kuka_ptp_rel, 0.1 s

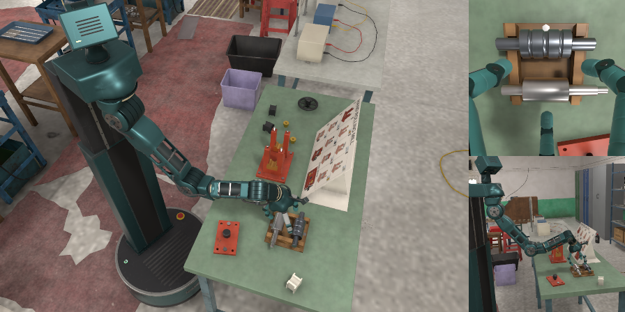R joints -21 32 83 37 -81 116, 583 258 88, 23 11 -97, -7 -99 -13, 94, tips 0 -56 153, 48 28 152, -48 28 152. Torso joints 662. Base. Camera 944 -358 1233, -47 47 -75, 72 69 -2

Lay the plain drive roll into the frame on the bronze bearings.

PTP_REL {A1 0.01, A2 -0.42, A3 -1.51, A4 0.23, A5 1.53, A6 -1.19}
GRIP(94.6)
